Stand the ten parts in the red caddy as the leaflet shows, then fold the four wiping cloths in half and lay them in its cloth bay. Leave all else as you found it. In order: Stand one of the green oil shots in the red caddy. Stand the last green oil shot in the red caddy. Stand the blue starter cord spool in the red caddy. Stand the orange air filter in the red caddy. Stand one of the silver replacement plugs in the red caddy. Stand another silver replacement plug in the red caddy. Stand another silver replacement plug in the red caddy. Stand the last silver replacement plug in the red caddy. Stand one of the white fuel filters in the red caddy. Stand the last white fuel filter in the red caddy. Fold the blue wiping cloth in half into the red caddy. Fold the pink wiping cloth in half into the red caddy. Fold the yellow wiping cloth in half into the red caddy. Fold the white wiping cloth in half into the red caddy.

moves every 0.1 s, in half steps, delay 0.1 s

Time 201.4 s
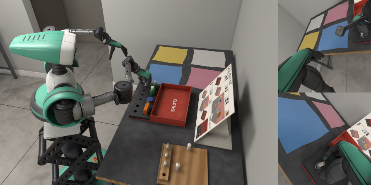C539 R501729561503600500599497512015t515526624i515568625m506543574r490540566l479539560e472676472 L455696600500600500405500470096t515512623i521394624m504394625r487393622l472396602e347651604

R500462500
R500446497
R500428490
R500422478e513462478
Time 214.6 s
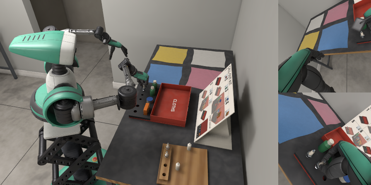C539 R497726550505600500599495513000t516539624i516556625m506545563r490543556l478542551e478676461 L455696600500600500405500470096t515512623i521394624m504394625r487393622l472396602e347651604

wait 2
R500500500
R500504500
R500506500
R500506500
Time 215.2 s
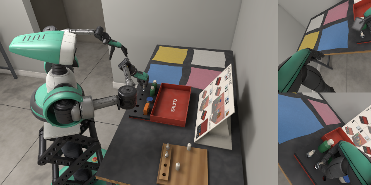C539 R497727550505600501599495513000t516539624i516556625m506545563r490543556l478542551e478676461 L455696600500600500405500470096t515512623i521394624m504394625r487393622l472396602e347651604

R500506500
R500508500
R500508500
R500508500
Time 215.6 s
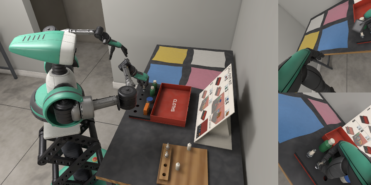C539 R498728550505600501599495513000t516539624i516556625m506545563r490543556l478542551e477677461 L455696600500600500405500470096t515512623i521394624m504394625r487393622l472396602e347651604

R500498500
hold
hold
hold
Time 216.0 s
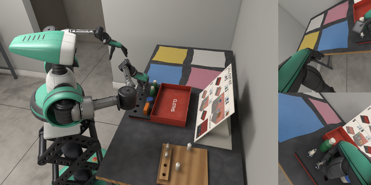C539 R498728550505600500599495513000t516538624i516556625m506545563r490543556l478542551e477677461 L455696600500600500405500470096t515512623i521394624m504394625r487393622l472396602e347651604

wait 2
R500498500
R500502500
R498508499
R498514499
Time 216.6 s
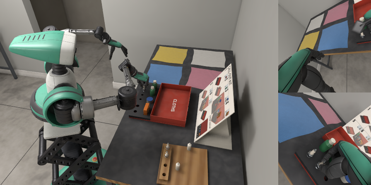C539 R498728550505600501599495513000t516539624i516556625m506545563r490543556l478542551e477677461 L455696600500600500405500470096t515512623i521394624m504394625r487393622l472396602e347651604

R501516498498500499500
R500512500
R500510500
R500512500
